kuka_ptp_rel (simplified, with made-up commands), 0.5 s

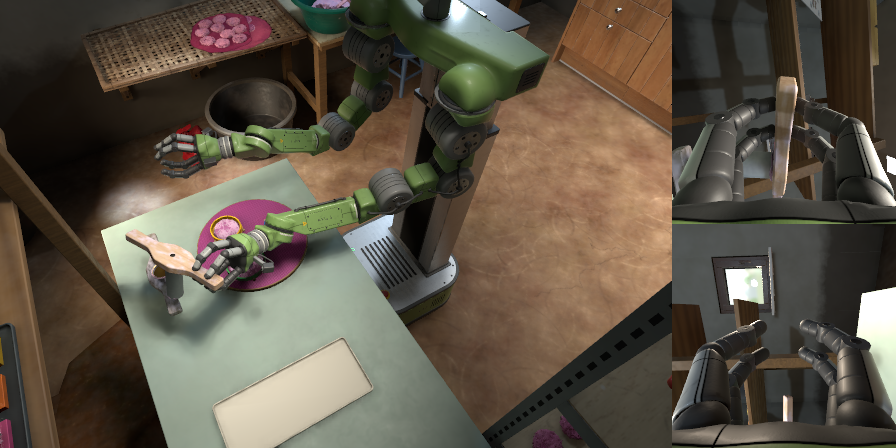R joints -11 -10 60 71 126 46 23, 721 -179 243, 97 -24 -1, 0 0 -100, 36, tips 18 -26 147, 18 26 147, -18 26 147, -18 -26 147. L joints -10 -7 83 17 48 44 101, 747 211 245, 86 38 34, -30 -15 94, 12, tips 18 15 143, 18 -14 143, -18 -15 143, -18 13 143. Torso joints 578. Base. Camera 731 765 1071, -29 -52 -80, -87 49 0

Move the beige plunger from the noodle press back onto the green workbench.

R: PTP_REL {A1 0.03, A2 -0.01, A3 -0.01, A4 0.03, A5 0.05, A6 -0.01, A7 -0.03}
R: GRIP(36.0)
L: PTP_REL {A1 -7.33, A2 0.59, A3 -2.67, A4 -0.12, A5 -1.78, A6 46.98, A7 -29.55}
L: GRIP(0.0)
